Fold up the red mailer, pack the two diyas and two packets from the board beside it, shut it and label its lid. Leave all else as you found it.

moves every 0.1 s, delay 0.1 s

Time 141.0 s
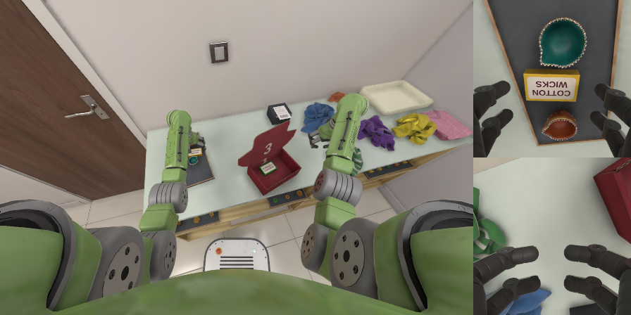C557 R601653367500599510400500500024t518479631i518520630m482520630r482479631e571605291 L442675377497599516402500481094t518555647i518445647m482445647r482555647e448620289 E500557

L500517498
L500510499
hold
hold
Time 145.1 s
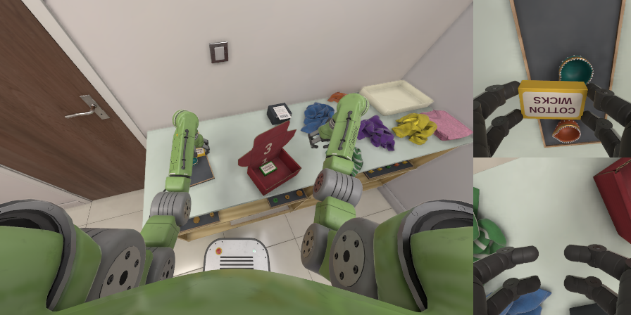C557 R601653366500599510400500500024t518479631i518520630m482520630r482479631e571605290 L452666365494599514403498475069t518543647i518458647m482458647r482543646e453620280 E500557

L536491458495494501500e510500478
Re500504502 L535491458495494501500e508496478
L535492458495494501500
L536491458495494501500
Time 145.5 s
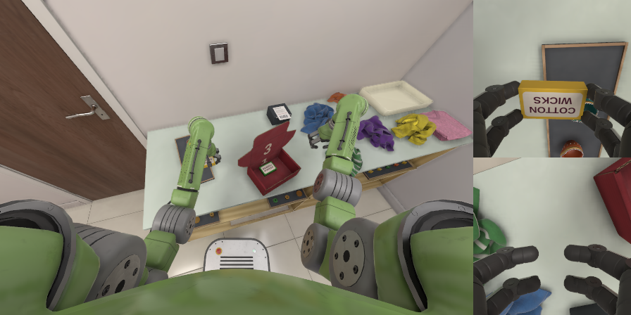C557 R601654367500600510400500500024t518479631i518520630m482520630r482479631e570606291 L467663348491599508406494467069t518543647i518458647m482458647r482543646e456621270 E500557

L536491457495494501500
L535491457495494501500
L536492459495494501500
L538493469495494500500
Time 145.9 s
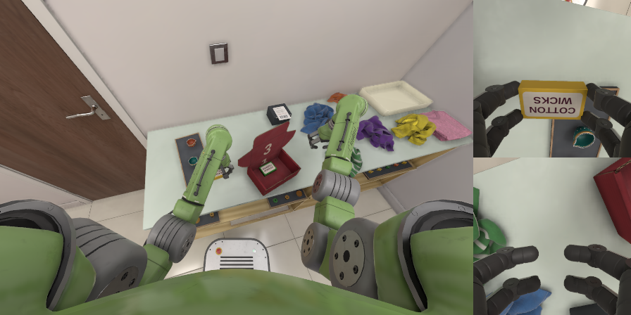C557 R601654367500599510400500500024t518479631i518520630m482520630r482479631e570607291 L481660331489599502409490460069t518543647i518458647m482458647r482543646e458616261 E500557

L540495482497494500500e512490507
L543497500499494499500e519496518
L546499514501495498500
L549498522504496497500
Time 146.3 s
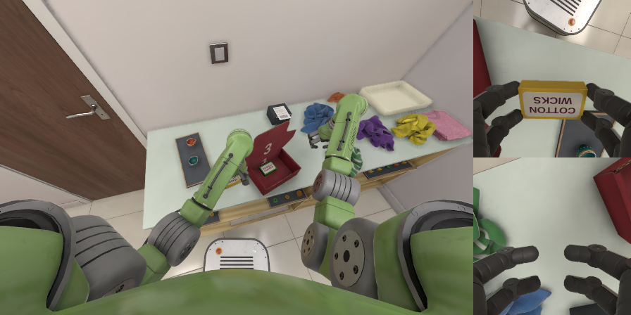C557 R601653367500599510400500500024t518479631i518520630m482520630r482479631e571607292 L498657323488599497413488453069t518543647i518458647m482458647r482543646e463611263 E500557

L549499523508498497500
L548499523510499498500
L547500524511500498500
L547501527510500498500
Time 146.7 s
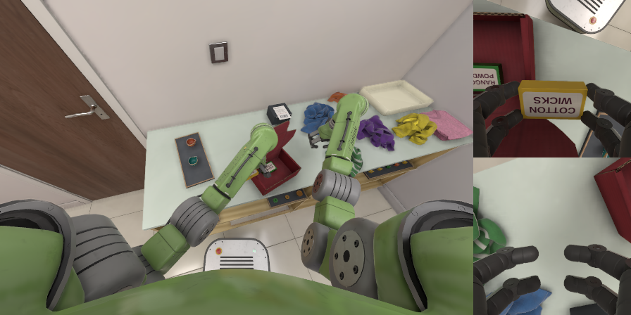C557 R601653367500599510400500500024t518479631i518520630m482520630r482479631e570606291 L518656332490599505414494449069t518543646i518458647m482458647r482543646e474610272 E500557

L546503529507501499500
L544505532504501499500
L540505531
L525503520
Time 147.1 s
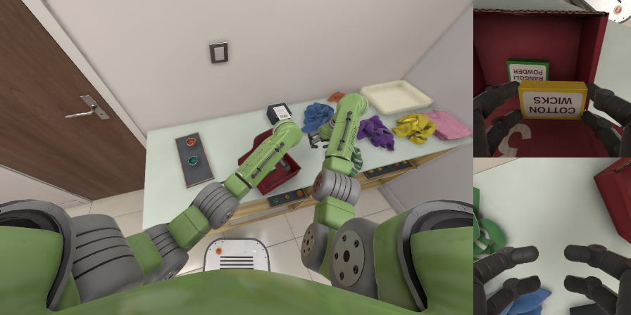C557 R601653367500599510400500500024t518479631i518520630m482520630r482479631e570606291 L537658345490599514414498449069t518543646i518458647m482458647r482543646e489606282 E500557

L509500507
hold
hold
hold
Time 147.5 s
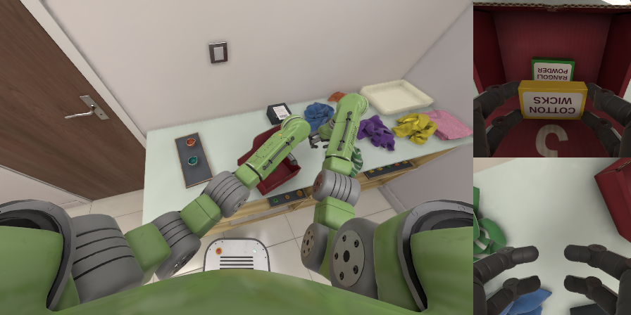C557 R601653366500599510400500500024t518479631i518520630m482520630r482479631e570606290 L543659350491599514414500449069t518543646i518458647m482458647r482543646e493603286 E500557

hold
L500500501
hold
L499500500
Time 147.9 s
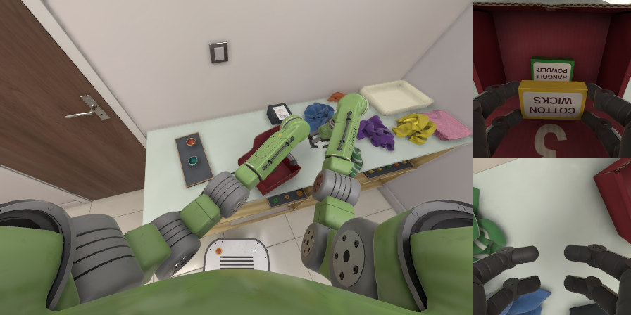C557 R601653367500599510400500500024t518479631i518520630m482520630r482479631e570606291 L544659350491599515414500449069t518543646i518458647m482458647r482543646e494603287 E500557

hold
hold
hold
L498512501
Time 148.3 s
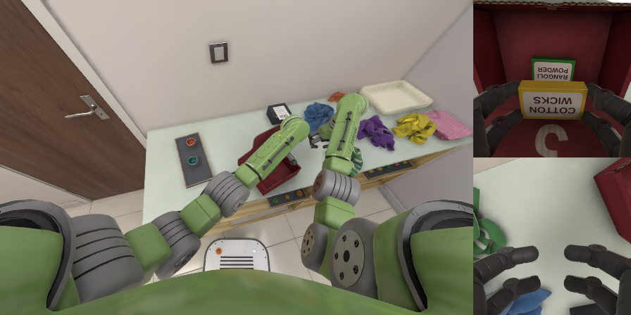C557 R601653367500599510400500500024t518479631i518520630m482520630r482479631e570606291 L544659350491599515414500449069t518543646i518458647m482458647r482543646e494603287 E500557

L498524502
L497530502
L498527502
L498524501
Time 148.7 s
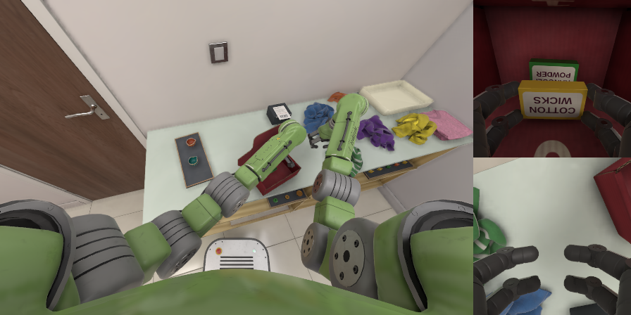C557 R601653367500599510400500500024t518479631i518520630m482520630r482479631e570606291 L543667351491599514414500449069t518543646i518458647m482458647r482543646e494606287 E500557

L498520500
L498516499
L498512499t500494499i500511499m500510499r500489499
L499506499t500498500i500504500m500503500r500496500
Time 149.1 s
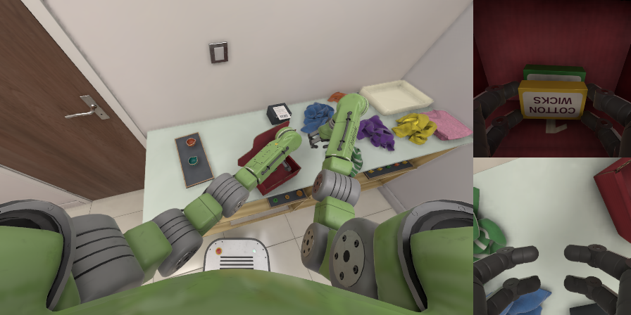C557 R601653367500599510400500500024t518479631i518520630m482520630r482479631e570606291 L543676352491599515414500449069t518543646i518458647m482458647r482543646e494608288 E500557

L499502498t500501500i500499500m500499500r500501500
Lt500501500i500499500m500499500r500501500
Lt500502500i500498500m500498500r500501500
L499499499t500502500i500498500m500498500r500502500
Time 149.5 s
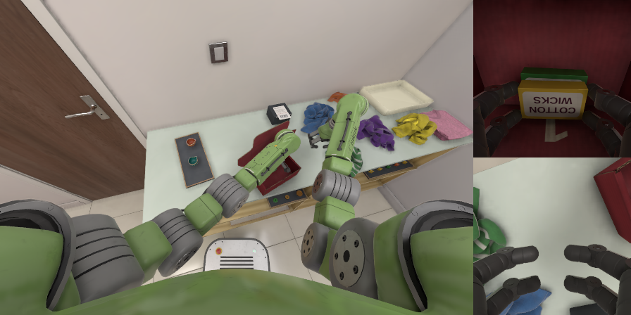C557 R601653367500599510400500500024t518479631i518520630m482520630r482479631e570606291 L543678352491599515414500449073t518545646i518456647m482456647r482545646e494609288 E500557

Lt500505500i500494500m500494500r500505500
Lt500505500i500494500m500494500r500506500
hold
Lr500502500
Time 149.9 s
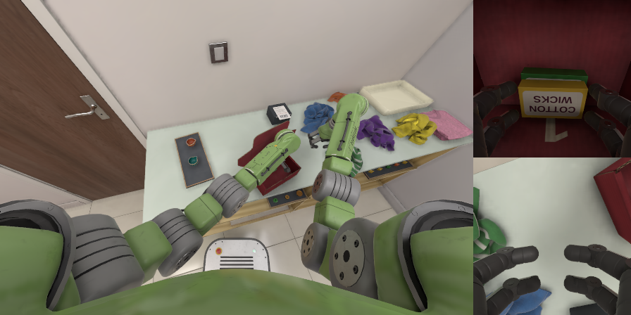C557 R601653367500599510400500500024t518479631i518520630m482520630r482479631e570606291 L543678352491599515414500449082t518549646i518451647m482451647r482549646e494609288 E500557

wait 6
L499498498
hold
hold
hold
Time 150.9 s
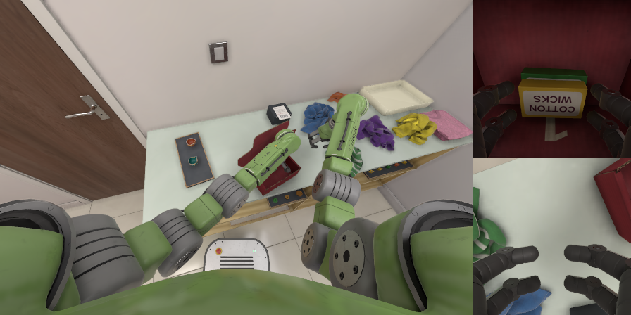C557 R601653367500599510400500500024t518479631i518520630m482520630r482479631e570606291 L543678352491599515414500449085t518551646i518449647m482449647r482551646e494609287 E500557

L499482497
L500466496
L499458493
L493462489t500496500i500503500m500503500r500497500
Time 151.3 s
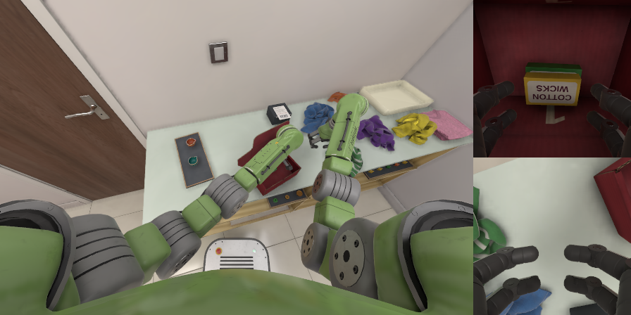C557 R601653367500599510400500500024t518479631i518520630m482520630r482479631e570606291 L543669351492599515414500449085t518551646i518449647m482449647r482551646e493607287 E500557

L483468481t500494500i500508500m500508500r500495500
L472477473i500505500m500505500r500495500e478509479
L463484467499499501500i500505500m500505500r500495500e471515474
L457489466497499501500i500505500m500505500r500495500
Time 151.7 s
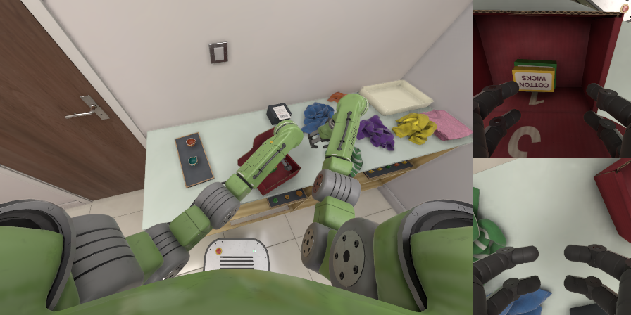C557 R601653367500600510400500500024t518479631i518520630m482520630r482479631e570607291 L535658342492598515414501449074t518545646i518455647m482455647r482546646e487608280 E500557

L452495470493499501500t500499500r500495500
L449499475489500501500t500497500
L448501478488500501500t500499500
L447502479489499502500t500495500i500507500m500507500r500493500
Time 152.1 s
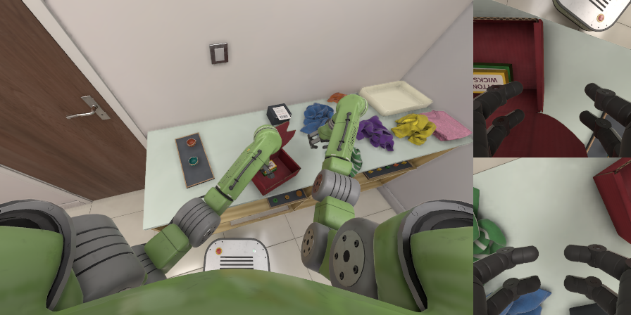C557 R601654367500599510400500500024t518479631i518520630m482520630r482479631e570607291 L516656331492599506414496449068t518543646i518459647m482459647r482541646e474612271 E500557

L447502477492499503500t500498500i500501500m500501500r500499500
L448501478495499503500t500497500i500503500m500504500r500496500
Re500499501 L450502488t500499500i500497500m500497500r500502500e479507482
L451504502500500502500r500502500
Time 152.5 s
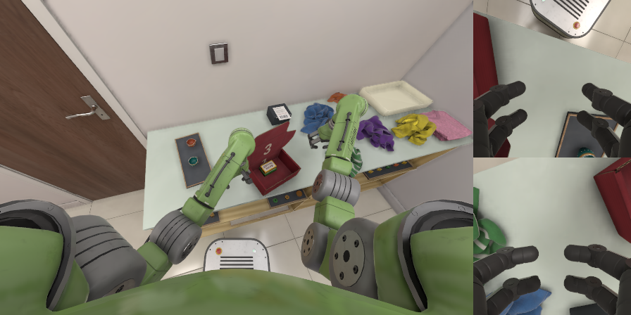C557 R601654367500599510400500500024t518479631i518520630m482520630r482479631e570607291 L496657322489599497415489449062t518540646i518462647m482463647r482538647e462610262 E500557

L453507518502500501500
L455508529504500501500
L455509534505500500500
L455509534506500500500t500501500
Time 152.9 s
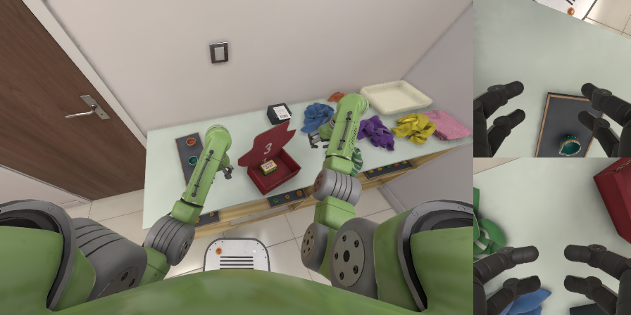C557 R601653367500599510400500500024t518479631i518520630m482520630r482479631e571606291 L477659331489599500415490449064t518540647i518460647m482460647r482540646e458615261 E500557

L455508534506500500500
L455508534506500500500
L455508535506501499500
L456508535506501499500
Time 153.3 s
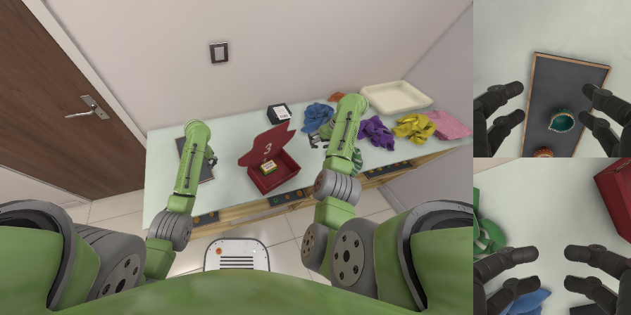C557 R601653367500599510400500500024t518479631i518520630m482520630r482479631e571606291 L459663346490599507415495448065t518541646i518460647m482460647r482540646e455621267 E500557

L456508535506500500500
L458507532506500500500
L472504521
hold
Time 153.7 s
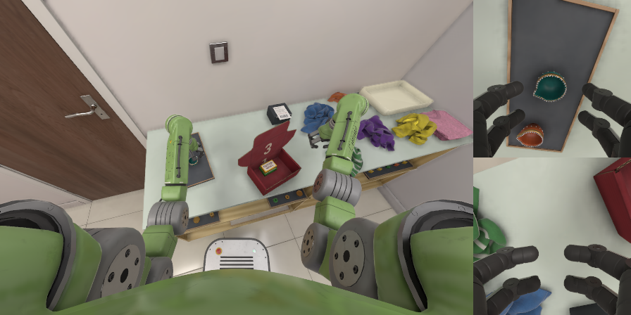C557 R601653367500599510400500500024t518479631i518520630m482520630r482479631e571606291 L442666359492599513414500449065t518541646i518460647m482460647r482540646e451623275 E500557

hold
hold
hold
hold
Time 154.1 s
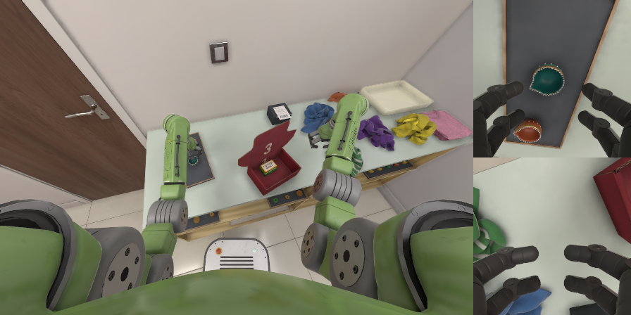C557 R601653367500599510400500500024t518479631i518520630m482520630r482479631e570606291 L441666360491599514414500449065t518541646i518460647m482460647r482540646e450623276 E500557

L500500500
L500500500
hold
L500500499
hold
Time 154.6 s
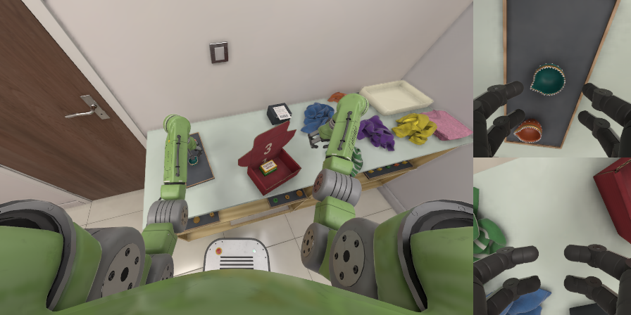C557 R601653367500599510400500500024t518479631i518520630m482520630r482479631e571606291 L441666361491599514414500449065t518541646i518460647m482460647r482540646e450623276 E500557

hold
L501511499
L503523500
L503527499
L501523499
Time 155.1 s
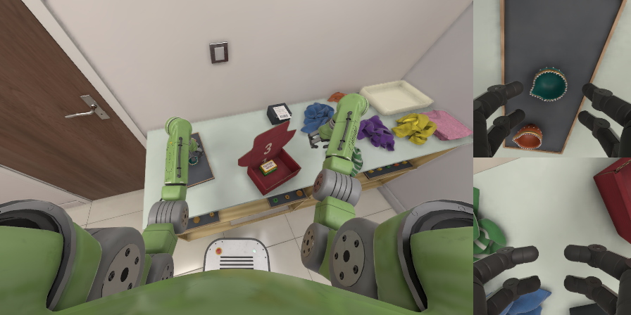C557 R601653367500599510400500500024t518479631i518520630m482520630r482479631e571606291 L442671361491599514414500449065t518541646i518460647m482460647r482540646e450625276 E500557

L500520499
L500517499
L500510499501500500500
hold
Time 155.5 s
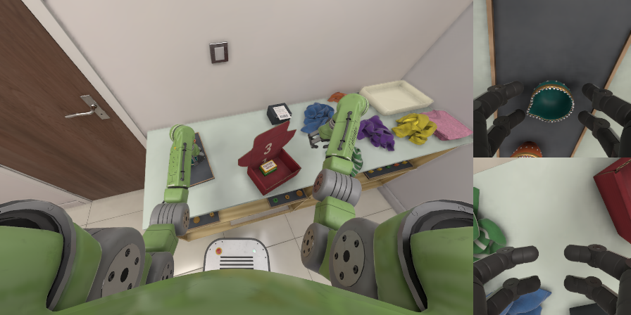C557 R601653367500599510400500500024t518479631i518520630m482520630r482479631e571606291 L443680361491599514414500449065t518541646i518460647m482460647r482540646e450627275 E500557

hold
Lt500497500i500503500m500503500r500497500
Lt500495500i500505500m500505500r500495500
Lt500495500i500505500m500505500
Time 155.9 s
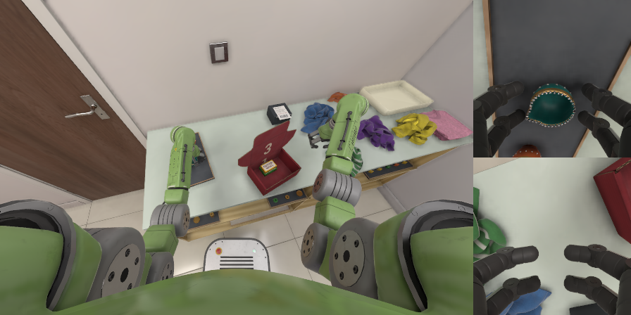C557 R601653367500599510400500500024t518479631i518520630m482520630r482479631e571606291 L443681361491598515414500449062t518539647i518461647m482461647r482539646e450628275 E500557

Lt500495500i500505500m500505500r500495500
Lt500495500i500505500m500505500r500495500
Lt500495500i500505500m500505500r500495500
Lt500495500i500505500m500505500r500495500
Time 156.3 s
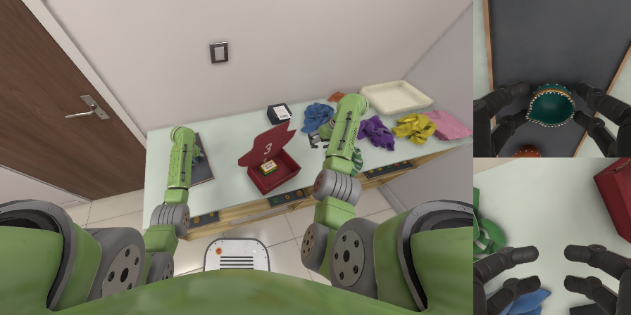C557 R601653367500599510400500500024t518479631i518520630m482520630r482479631e571606291 L443681361491598515414500449050t518533647i518467647m482467647r482533647e450628274 E500557

Lt500495500i500505500m500505500r500495500
Lt500495500i500505500m500505500r500495500
Lt500495500i500505500m500505500r500495500
Lt501500500i500505500m500501500r500495500
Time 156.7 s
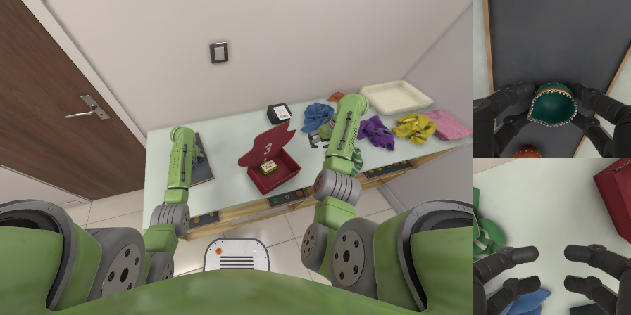C557 R601653367500599510400500500024t518479631i518520630m482520630r482479631e571606291 L443681361491598515414500449038t518527647i518473647m482472647r482527647e450628274 E500557

Lt500501500i500505500r500495500
Lt500498499i500502499m500503499r500499499
Lt500494499i500506498m500508498r500494498
Lt500490497i500511496m500513496r500488496
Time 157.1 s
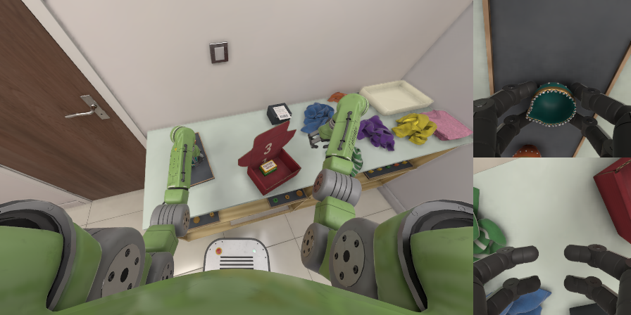C557 R601653367500599510400500500024t518479631i518520630m482520630r482479631e571606291 L443681361491598515414500449035t518527646i518475647m482472647r482526647e450628274 E500557

Lt500490497i500514496m500514496r500486496
Lt500494498i500510497m500508498r500491498
hold
Lt500494499i500509498
hold
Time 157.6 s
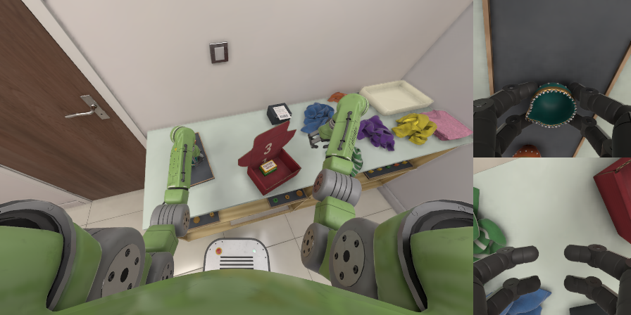C557 R601653367500599510400500500024t518479631i518520630m482520630r482479631e571606291 L443681361491598515414500449033t519525646i518476646m482475646r482524646e450628274 E500557

hold
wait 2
L499499498
hold
hold
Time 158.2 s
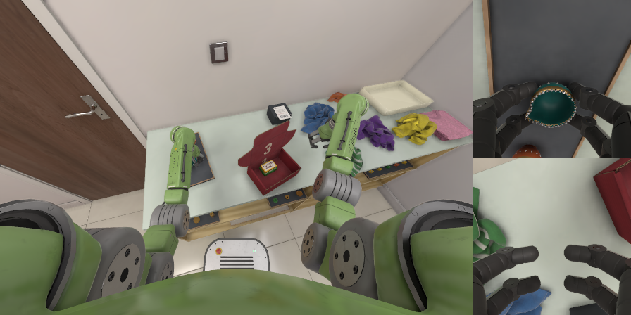C557 R601653367500599510400500500024t518479631i518520630m482520630r482479631e571606291 L442681361491598515414500449033t519525646i518476646m482475646r482524646e450628274 E500557

hold
R507499495 L500486499
R515499491 L501473498
R520499489 L506467495499500500500
R520499489 L512471488t500492498i500512497m500510498r500490498
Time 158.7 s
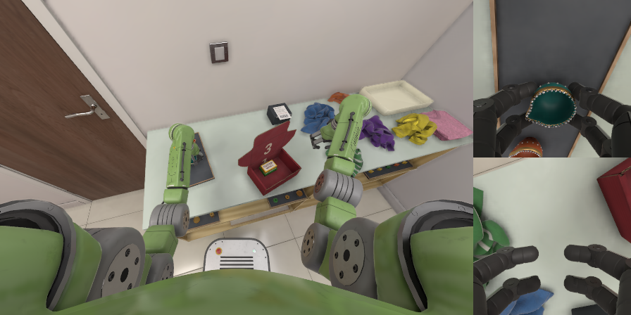C557 R604653365500599510400500500024t518479631i518520630m482520630r482479631e572606290 L443676360491598515414500449033t519525646i518476646m482475646r482524646e450626274 E500557

R520499490 L524477479497500500500t500491497i500513496m500511497r500488497
R519499490 L535484470495499501500i500514496m500512497
R519499490 L541487465494499501500
R517499491 L543489463494500501500
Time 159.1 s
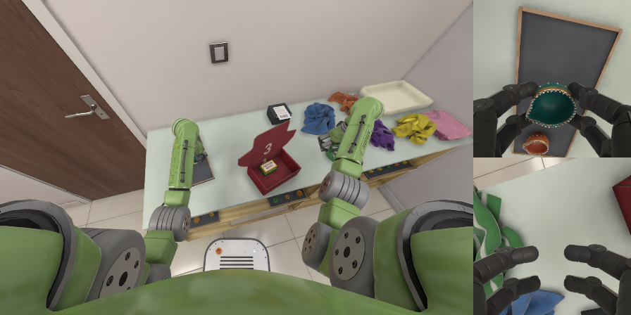C557 R612653361500599510400500500024t518479631i518520630m482520630r482479631e575606289 L452666353490599512414498448032t519524646i518476646m482475646r482523646e453623271 E500557

R511499494 L544489462494500500500
L545489461494500500500
L544489462494499501500
L544490462494499501500
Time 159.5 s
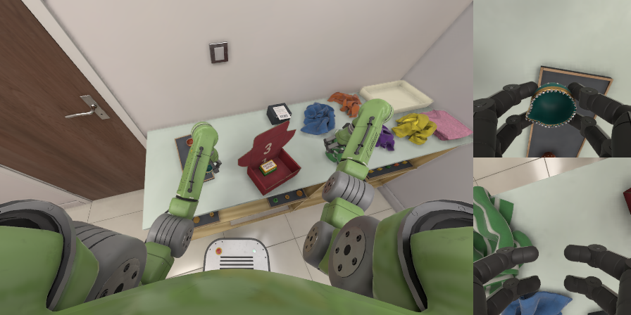C557 R617653359500599510400500500024t518479631i518520630m482520630r482479631e577606289 L470661338489599504415493449032t519524646i518476646m482475646r482523646e456619263 E500557

L545490465494500500500e508484494
L545491470495500499500
L547494486
R499500498 L549497501499500498500
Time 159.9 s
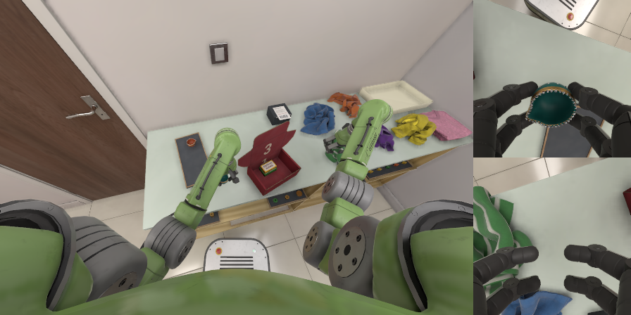C557 R617653359500599510400500500024t518479631i518520630m482520630r482479631e577606289 L488658324487599498415488449032t519524646i518476646m482475646r482523646e459613259 E500557

L552498514502500497500
L553499519505500497500
L555499519508500497500
L556499516510501498500
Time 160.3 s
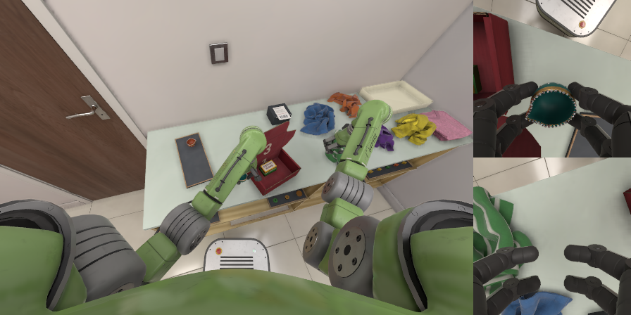C557 R617654359500599510400500500024t518479631i518520630m482520630r482479631e577606288 L509657327489599500415490449032t519524646i518476646m482475646r482523646e469610268 E500557

L556500514511501498500
L556501515509501498500
L555502518506500498500
L555503521503500499500
